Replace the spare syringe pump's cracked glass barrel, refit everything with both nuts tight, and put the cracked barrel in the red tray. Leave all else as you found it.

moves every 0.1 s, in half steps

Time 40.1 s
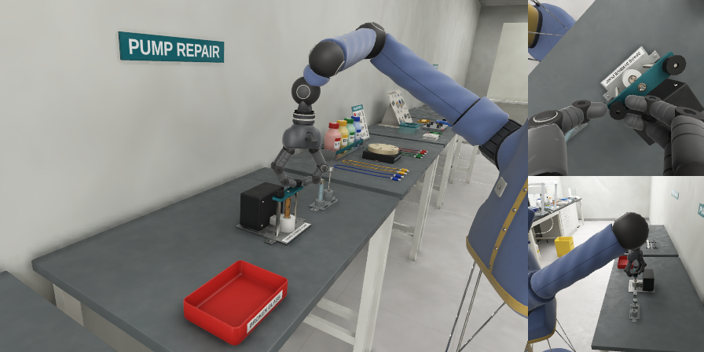C519 R530587492500600499402500481022t500477659i515521660m485521660e593481580

Rt500503500i500495500m500495500
Rt500503500i500495500m500498500
Rt500499500i500495500m500500499
Rt500503497i500497498m500496497
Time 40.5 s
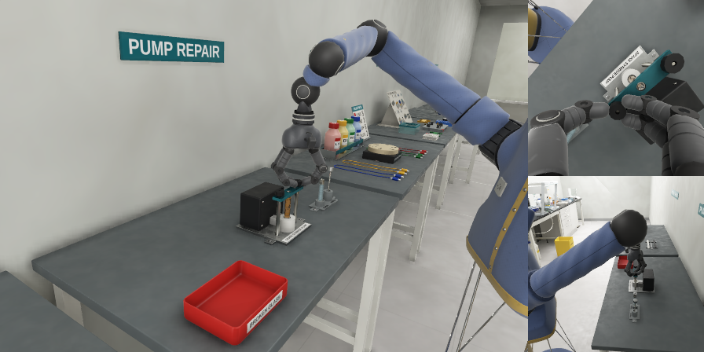C519 R530587492500600499402500482017t500479659i515517661m485520660e594480579

Rt500510493i500492495m500490495
Rt500516491i500488493m500486494
R503498499500490500500t500513493i500490495m500488495
R503496499500456500500t500513493i500489495m500487495
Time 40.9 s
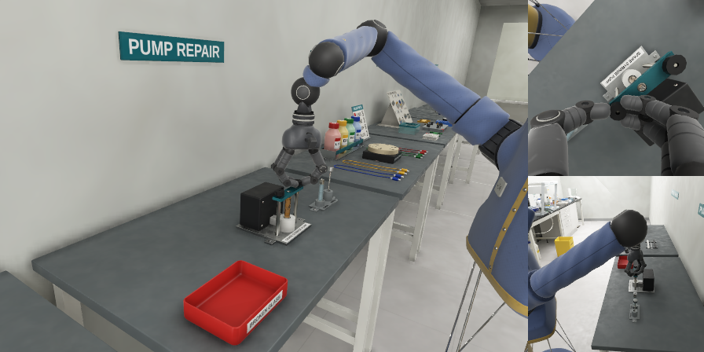C519 R530587492500600499403500476013t500481657i515516659m485517659e594480579

R500496500500422500500e508484493
R500496500500404500500t500515492i500488494m500486494
R500496500501400503500t500517490i500486493m500484492e511478490
R499496502499400502500t500519489i500485492m500483491
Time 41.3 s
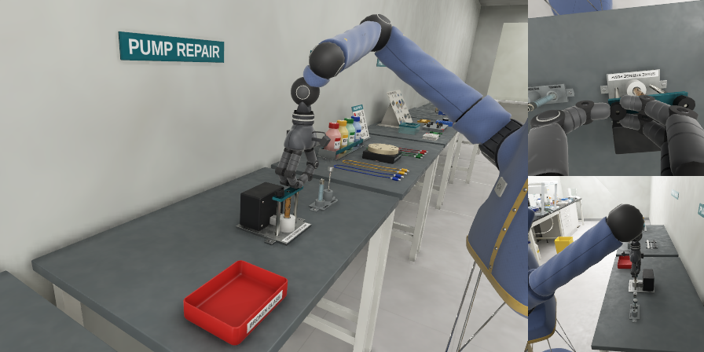C519 R530587493500600499433500426012t500481658i515515659m485517659e596476577

R498496499500400500500m500483491e510478487
R498496499500402500500
R496496498502402501500e510476483
R496496498502400501500
